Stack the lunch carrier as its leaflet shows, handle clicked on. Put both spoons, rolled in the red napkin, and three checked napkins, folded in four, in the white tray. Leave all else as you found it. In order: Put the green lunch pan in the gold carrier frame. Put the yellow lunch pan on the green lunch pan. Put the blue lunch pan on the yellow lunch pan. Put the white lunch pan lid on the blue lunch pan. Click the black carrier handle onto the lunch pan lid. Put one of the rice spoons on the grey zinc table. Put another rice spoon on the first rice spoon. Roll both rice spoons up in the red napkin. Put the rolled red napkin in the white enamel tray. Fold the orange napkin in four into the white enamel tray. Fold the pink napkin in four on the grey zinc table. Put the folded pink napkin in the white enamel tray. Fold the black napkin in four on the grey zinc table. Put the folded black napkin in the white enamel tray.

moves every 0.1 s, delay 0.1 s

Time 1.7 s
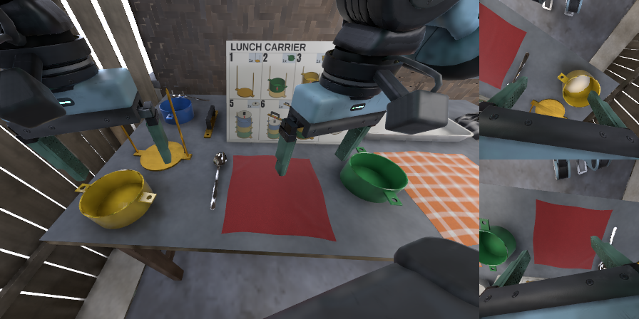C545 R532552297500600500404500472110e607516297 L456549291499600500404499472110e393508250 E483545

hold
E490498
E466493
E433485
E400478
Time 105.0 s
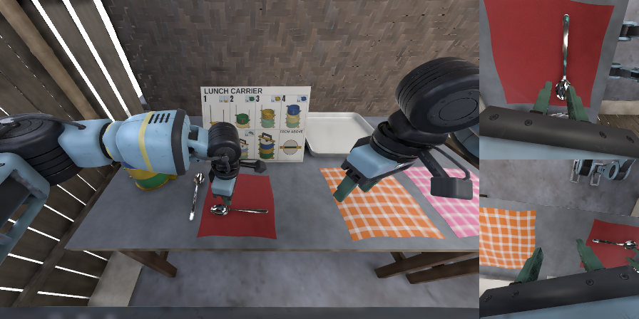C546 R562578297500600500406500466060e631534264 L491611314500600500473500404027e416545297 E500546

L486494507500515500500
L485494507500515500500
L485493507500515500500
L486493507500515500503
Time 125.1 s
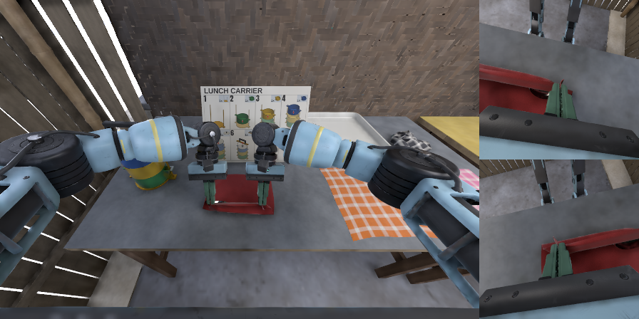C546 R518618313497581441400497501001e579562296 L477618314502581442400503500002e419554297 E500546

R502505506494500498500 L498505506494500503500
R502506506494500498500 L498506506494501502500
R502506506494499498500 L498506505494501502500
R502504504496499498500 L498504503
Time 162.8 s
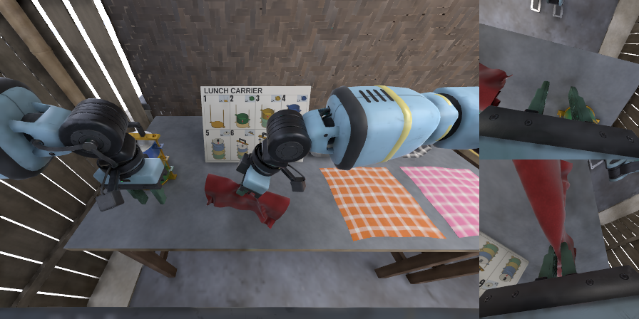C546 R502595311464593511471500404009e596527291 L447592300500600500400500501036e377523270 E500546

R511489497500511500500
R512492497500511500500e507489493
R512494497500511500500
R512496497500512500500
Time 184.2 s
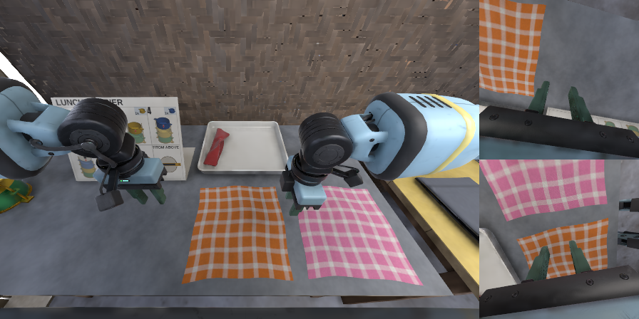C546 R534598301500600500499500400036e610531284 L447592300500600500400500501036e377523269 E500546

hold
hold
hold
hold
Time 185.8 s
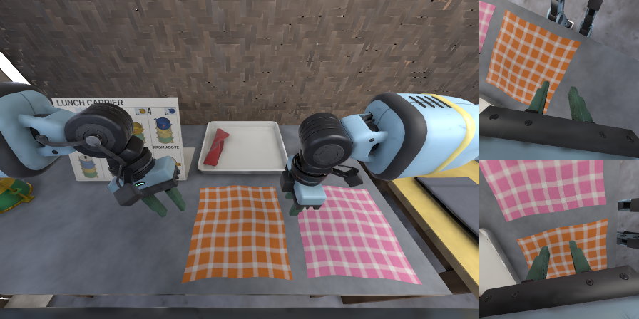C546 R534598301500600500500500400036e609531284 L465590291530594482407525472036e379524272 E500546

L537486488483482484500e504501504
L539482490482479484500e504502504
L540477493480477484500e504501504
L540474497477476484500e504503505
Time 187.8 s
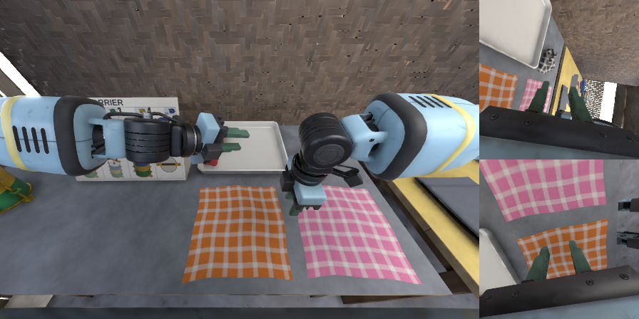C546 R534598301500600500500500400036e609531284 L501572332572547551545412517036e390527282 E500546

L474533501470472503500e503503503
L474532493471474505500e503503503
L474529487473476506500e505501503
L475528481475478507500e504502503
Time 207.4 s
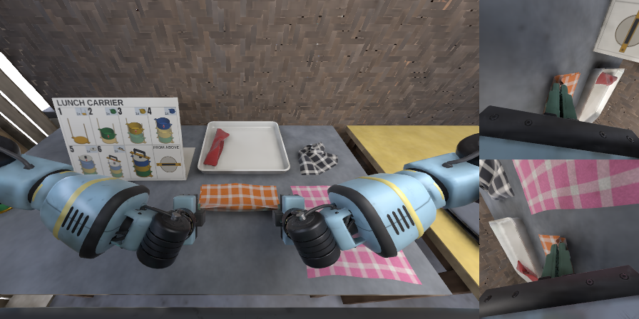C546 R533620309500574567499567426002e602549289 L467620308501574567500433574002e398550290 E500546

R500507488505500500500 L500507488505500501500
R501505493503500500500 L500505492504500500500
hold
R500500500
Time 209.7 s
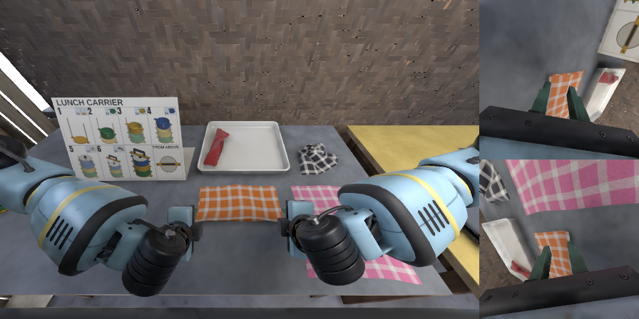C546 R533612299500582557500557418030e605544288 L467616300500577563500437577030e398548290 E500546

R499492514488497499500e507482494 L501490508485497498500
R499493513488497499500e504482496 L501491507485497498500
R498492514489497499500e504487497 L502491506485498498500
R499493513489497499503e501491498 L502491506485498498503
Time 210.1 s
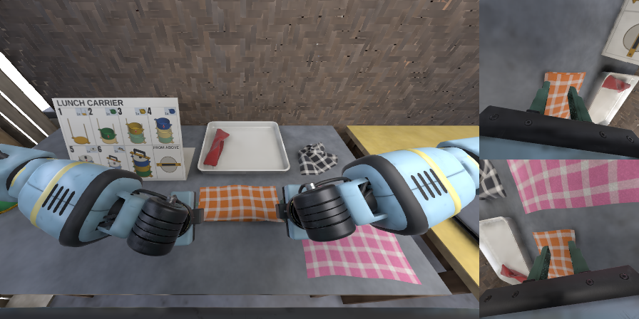C546 R533609305500591542504542409033e607537286 L468612303499589546496454589033e394542288 E500546

R499491514489497499500 L503488507486498498500
R499494513488496498500 L502491505486497498500
R495494513491492499500 L504492503490492497500e502492500
R492498512493486499500 L506497499494486497500
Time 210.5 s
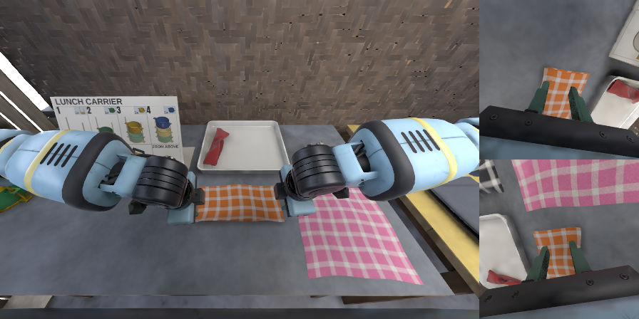C546 R532605310500597526510526404036e606533286 L469607306500596527491474596036e394538287 E500546

R492499512495483499500 L507499497496484496500
R493501512495483499500 L506501497496484496500
R492499513495484499500 L506498498497484496500
R491499512495484499500 L507498497497484496500
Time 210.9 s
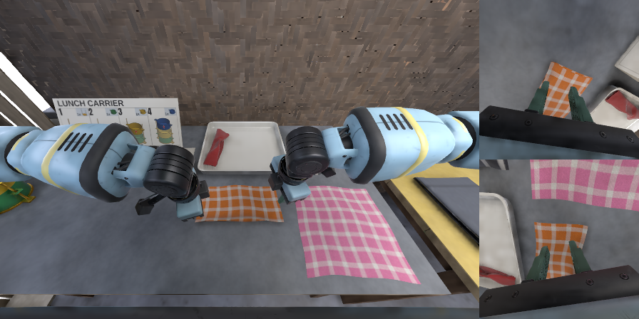C546 R529606316496598517533518407036e604535288 L472608305500598520467481592036e396540289 E500546

R492499512495483499500 L507498497496483496500
R492499513495483499500 L507499498496483496500
R492499513494483499500 L507499498496484496500
R492499513494483499500 L507498497497484496500e503500502
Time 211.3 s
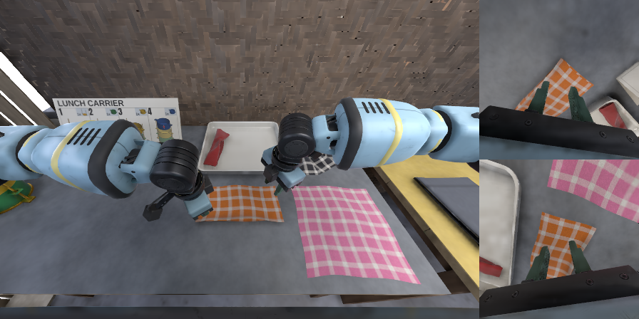C546 R525606322495600508555510417036e599536291 L475608304501599515444488582036e398542290 E500546

R493499512495483499500 L507498497497484496500e503499502
R493499512495483499500 L507498498496484496500e503501502
R493499512495484499500 L508498498496484496500
R492499512495484500503 L508499498497484496503
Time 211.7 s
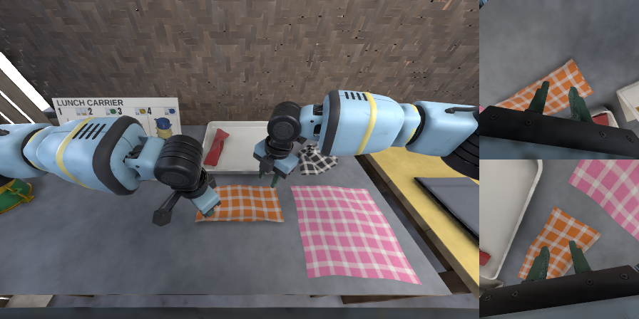C546 R522605326495600499572503431036e594537293 L477606303504599511428495569036e399541290 E500546

R489501510497484500500 L511500499499484497500
R485503507498483500500e480502506 L515502501502484498500
R483504505499483500500e478500506 L517502502503484499500
R483503506499484501500e480503505 L516503502503484499500
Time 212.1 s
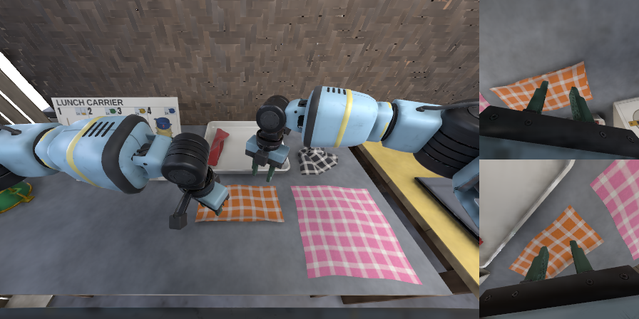C546 R517605330497600492589499453039e584539296 L483606303505599512412499547039e405543293 E500546

R483504505498484501500 L516503501503484499500
R483504505498484501500 L516503501504484499500
R483503506499484500500 L516502501504484499500
R483503506499484500500 L516502501503484498500
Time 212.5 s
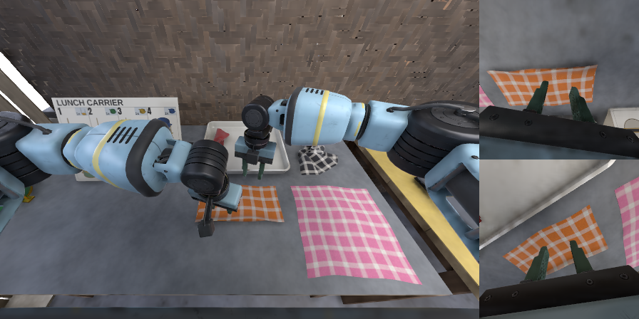C546 R509607333498599489597499476039e574542298 L490607303503598518403499524039e413544296 E500546

R483503506498484501500 L516502502503484498500
R483505505498485501500 L516504502503485499500
R484515501500491500500 L517513504502490500500e522505505
R485522497501497500500 L516522506
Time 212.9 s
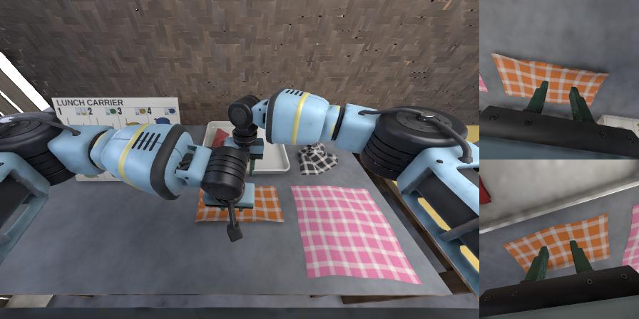C546 R502609335500599486600500498039e565545299 L497609304500597522400500502039e422546298 E500546

R491517497 L510517505
R497506499500500500500
R500500500
hold
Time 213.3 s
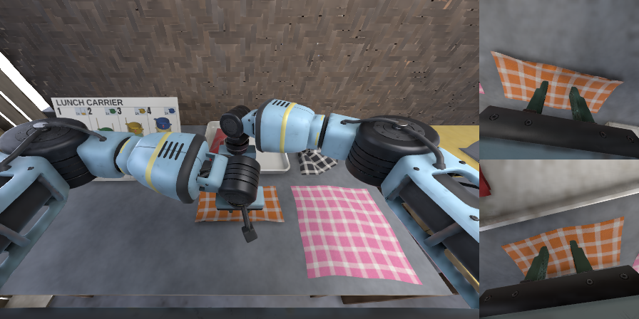C546 R499615334500599486600500499039e562548299 L501614305500597522400500500039e425548299 E500546

R500501500 L500501500
R500508501e500501499 L500508499
R501515501e498505500 L500515499
R500518500e498508499 L500518499
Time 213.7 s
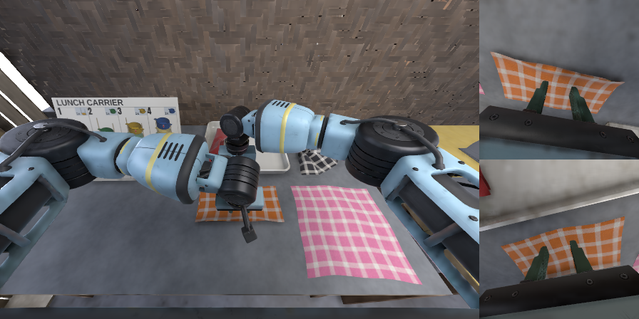C546 R499617334500599486600500499039e562549299 L501617305500597522400500501039e425550299 E500546

R500518500 L500518499
R500513500 L500513499
R500510500 L500509499
R500507501 L500506500
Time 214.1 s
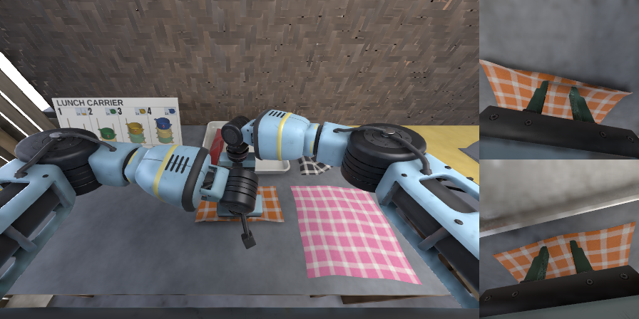C546 R499623334500599486600500499039e561552299 L501623305500597522400500501039e425554298 E500546

R500507500 L500506500
R500506500 L500506500
R500506500 L500506500
L500504500
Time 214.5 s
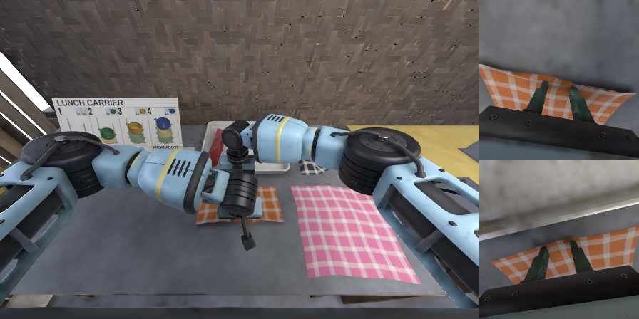C546 R499626334500599486600500499039e561554299 L501626305500597522400500501039e426555298 E500546

hold
hold
R500500500
hold
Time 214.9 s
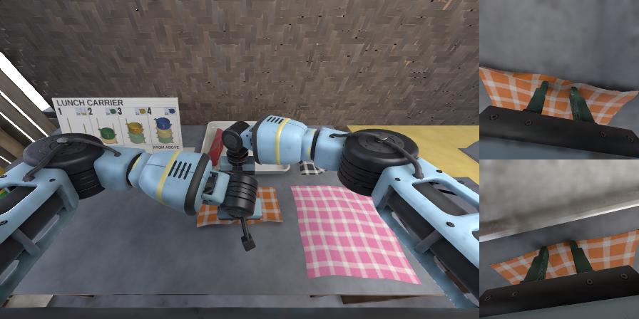C546 R499627334500599486600500499039e561554299 L501627305500597522400500501039e426556298 E500546

R500501500 L500501500
R500502500 L500502500
R500502500
hold
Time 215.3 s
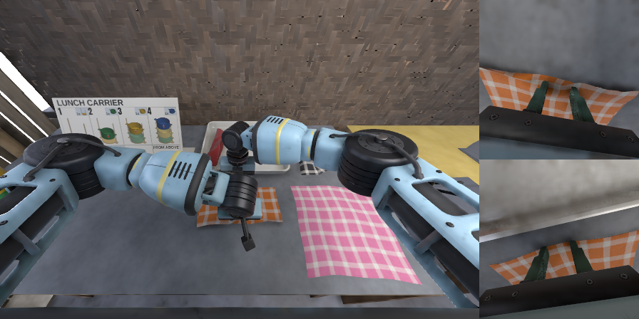C546 R499627334500599486600500499039e560554299 L501627305500597523400500501039e426556298 E500546

hold
R500502500
R500503500
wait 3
R500498499
R500494498499500500500
R500494496
R500498493499500500500
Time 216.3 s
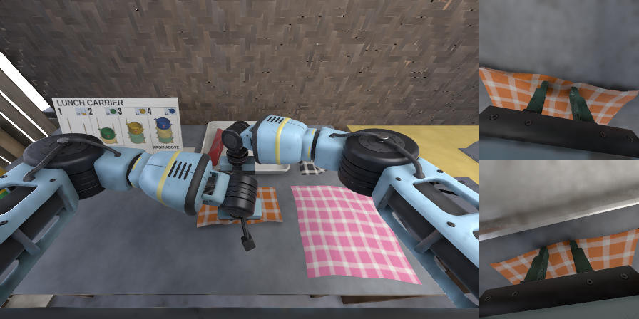C546 R499626334500599486600500499039e561554299 L501627305500597522400500501039e426556298 E500546

R500502495499500500500
R500504498
R500506500
R500506500
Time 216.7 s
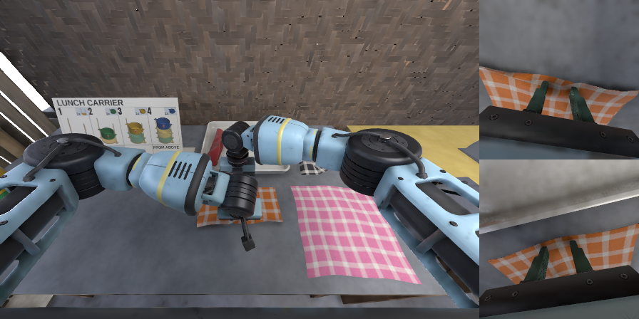C546 R499627332500599485600500499039e562554299 L501627305500597522400500501039e426556298 E500546

hold
hold
R500503500500500500495 L500502500500500500495
hold
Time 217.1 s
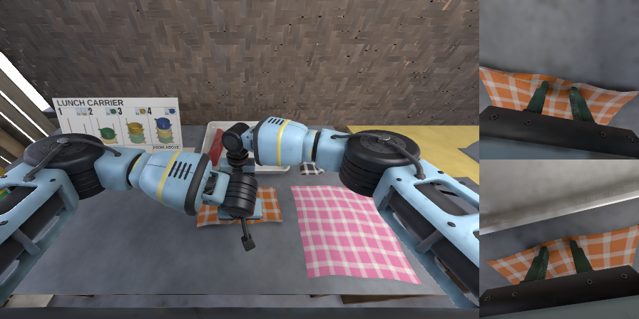C546 R499627332500599485600500499038e562555299 L501627305500597523400500501034e426556298 E500546

R500503500499500500494
hold
hold
R500503499500500500496 L499502500500500500494
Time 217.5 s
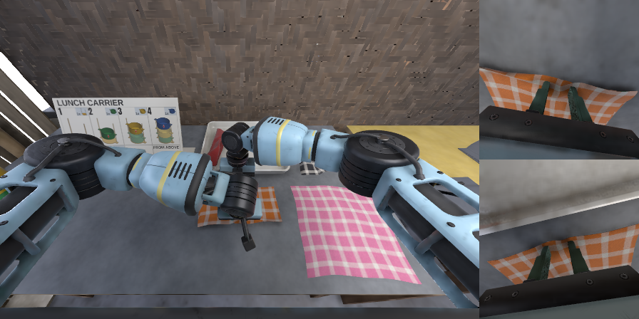C546 R499627332500599484600500499032e561555299 L501627305500597523400500501034e426556298 E500546

hold
hold
R501503500500500500494 L500502500499500500494
hold
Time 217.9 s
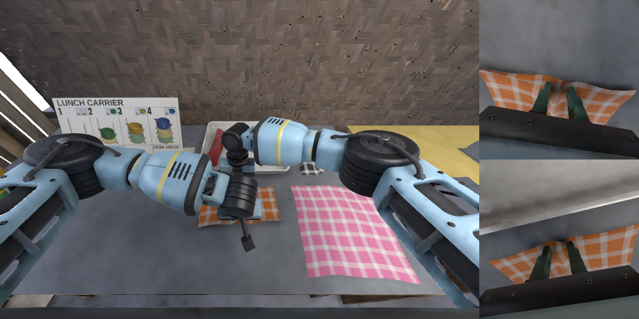C546 R499627332500599485600500499023e562555299 L501627305500597523400500501022e426556298 E500546

hold
R500503500499500500495 L500502500500500500494
hold
R500503500500500500497
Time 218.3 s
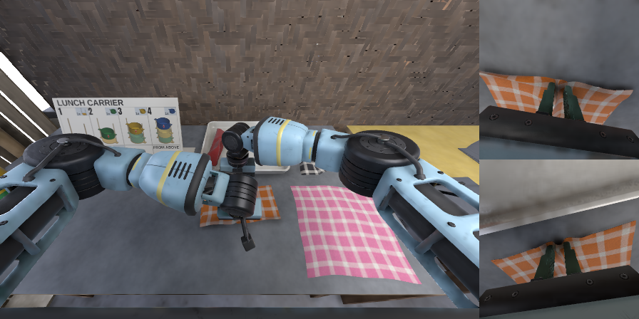C546 R499627332500599484600500499018e561555299 L500627305500597523400500501017e426556298 E500546

hold
hold
R500503500500500500497 L500502500500500499495
R500503500500500500495
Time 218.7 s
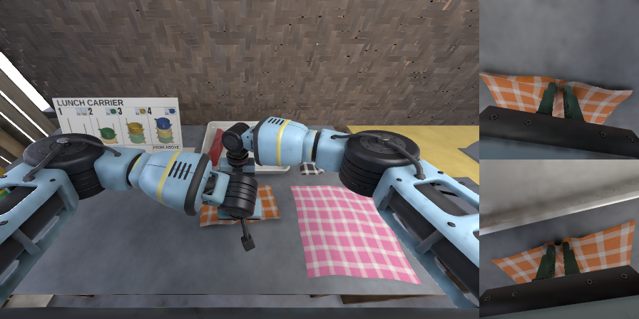C546 R499627332500599485600500499012e562555299 L500627305500597523400500501012e425556298 E500546

L500502500500500500497
hold
R501503499 L500502501500500500503
R501503499499500500497 L500502501500500500497
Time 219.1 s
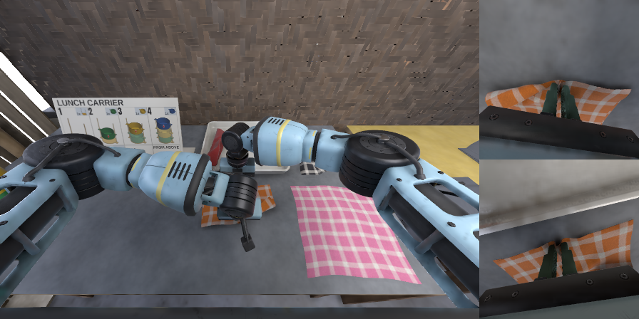C546 R499627332500599485600500499010e562555299 L501627305500597523400500501010e425556298 E500546

L500502500499500500497
hold
L500502500500500500504
R500503500500500500494 L500502500500500500495
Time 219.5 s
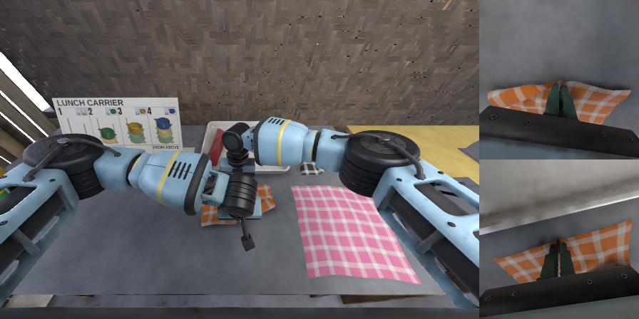C546 R499627332500599484600500499005e562555299 L501627305500597523400500501005e426556298 E500546

hold
hold
L499502500
hold
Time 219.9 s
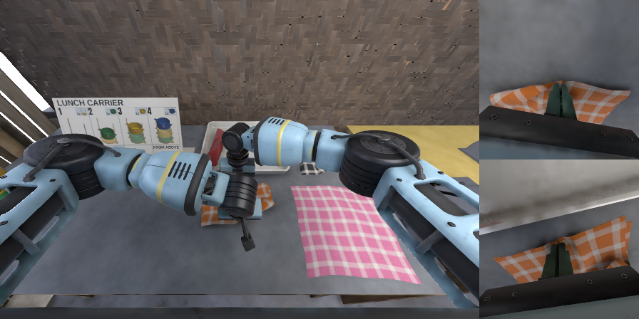C546 R499627332500599484600500499002e562555299 L501627305500597523400500501002e425556298 E500546

hold
hold
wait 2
R500499500 L499498500
R500495500e500493501 L499494500
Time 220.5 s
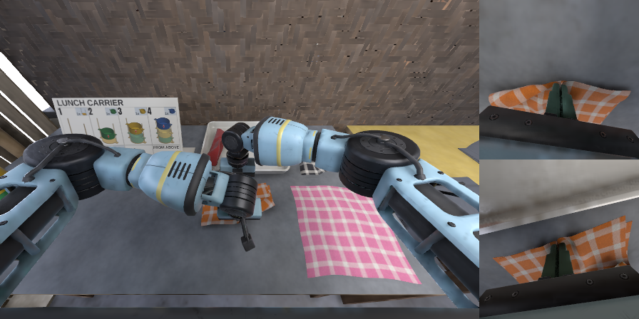C546 R499627332500599484600500499002e562555299 L501627305500597523400500501002e425556298 E500546

R500491500 L500491500
R500490500 L500490500
R501490500 L500491500
R501490500 L500491500e500491501
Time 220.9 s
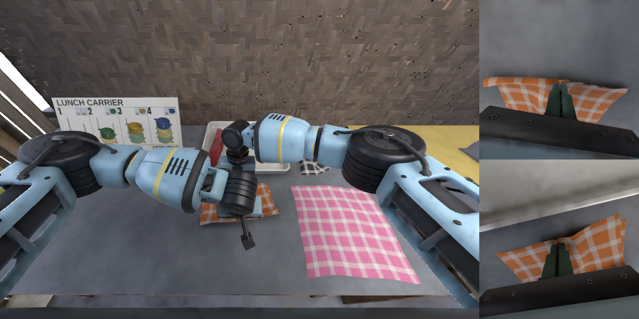C546 R499623332500599484600500499002e562551299 L500623305500597523400500501002e425554298 E500546

R500490501 L500491500
R500490501 L500490500
R500490500 L500491499
R500491500 L500492500
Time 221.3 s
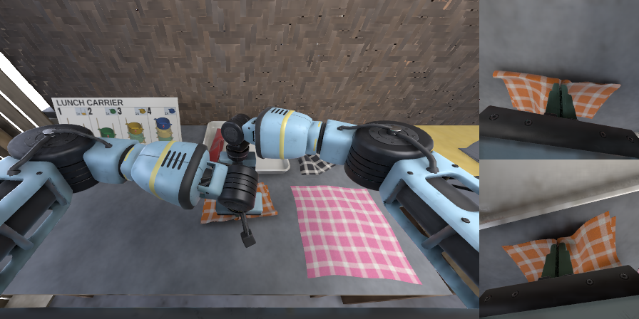C546 R499619332500599484600500499002e563549299 L500619305500597523400500501002e425550299 E500546

R500495500 L500495500
hold
hold
hold
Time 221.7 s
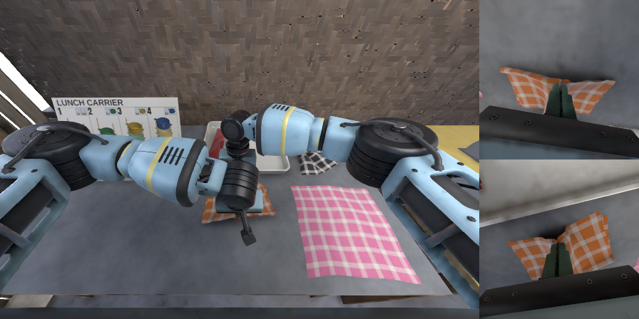C546 R499617332500599484600500499002e563549299 L500617305500597523400500501002e425550299 E500546

hold
R500493500 L500493500
R500486500 L500487500
R501483500 L500483500
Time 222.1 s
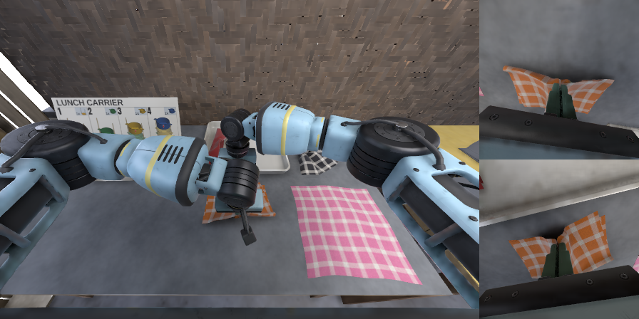C546 R499614332500599484600500499002e564547299 L500614305500597523400500501002e424548299 E500546

R501485500 L500484499
R500484500 L500484499
R500484500e500488500 L500485500
R500484500 L499485500
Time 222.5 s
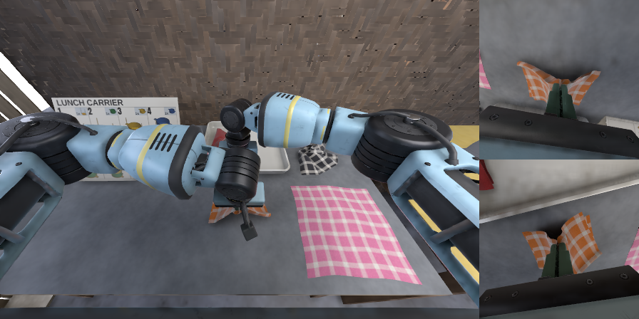C546 R499607332500599484600500499002e564543299 L500607305500597523400500501002e424545299 E500546

R500484500 L500484500
R500484501 L500484500
R500484501 L500484500e500488500
R500485500 L500484500e499486499
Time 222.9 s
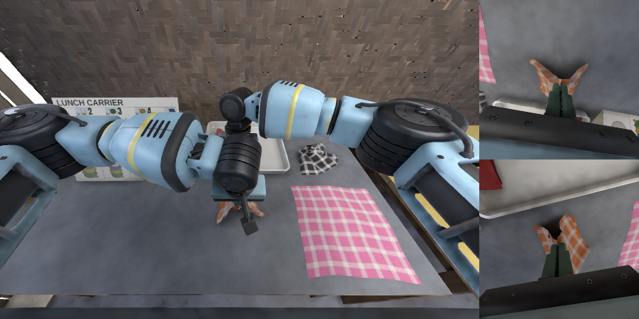C546 R499600332500599484600500499002e564539299 L500600305500597523400500501002e423540298 E500546

R500484500 L500484499e499490499
R500482501 L500483500e499491499
R500486500 L499486499
R500484501 L500483500
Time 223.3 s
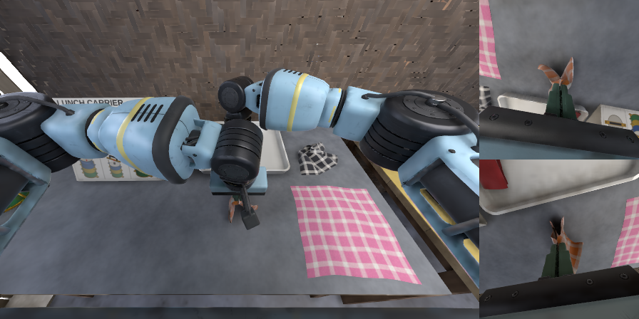C546 R499594332500599484600500499002e564536299 L500594305500597523400500501002e423536298 E500546

R500485500 L500485500
R500491500 L500491500
R500497500
hold
